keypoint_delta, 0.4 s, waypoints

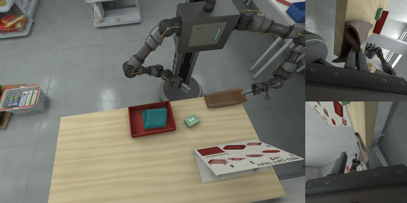R 248 952 579, 77 13 -63, -2 99 17, 50. L 651 950 545, -90 40 -14, -40 -91 -6, 6. Base. Camera 995, -2 89 45, 100 2 0

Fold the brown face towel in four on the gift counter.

R500500500 L461445493533567506540552507 B500500500
